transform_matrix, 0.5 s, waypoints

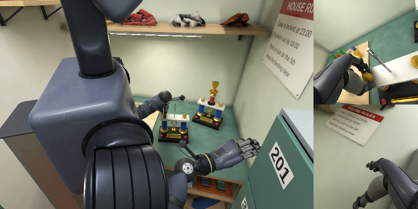R 469 -84 1138, 84 -2 -54, 54 -2 84, 96, tips 15 -12 123, 21 106 124, 4 106 125, -13 107 122, -28 104 102. L 361 429 969, 1 -1 -100, -15 -99 0, 26, tips 15 -26 124, 24 -67 125, 6 -67 125, -10 -40 66, -21 -39 59. Base. Camera 78 -360 1602, 24 80 -55, 96 -29 -1
right matrix: 0.029 0.536 0.844 0.469 1.000 -0.016 -0.024 -0.084 0.001 0.844 -0.536 1.138; gripper: 0.096; thumb: 0.015 -0.012 0.123; index: 0.021 0.106 0.124; middle: 0.004 0.106 0.125; ring: -0.013 0.107 0.122; little: -0.028 0.104 0.102
left matrix: 0.988 -0.151 0.012 0.361 -0.151 -0.989 -0.005 0.429 0.013 0.003 -1.000 0.969; gripper: 0.026; thumb: 0.015 -0.026 0.124; index: 0.024 -0.067 0.125; middle: 0.006 -0.067 0.125; ring: -0.010 -0.040 0.066; little: -0.021 -0.039 0.059
base: 0.000 0.000 0.000

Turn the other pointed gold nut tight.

right matrix: 0.027 0.540 0.841 0.469 1.000 -0.017 -0.021 -0.083 0.003 0.842 -0.540 1.138
left matrix: 1.000 0.016 0.000 0.362 0.016 -1.000 0.003 0.428 0.000 -0.003 -1.000 0.969; index: 0.024 -0.066 0.125; ring: -0.010 -0.041 0.066; little: -0.020 -0.039 0.059
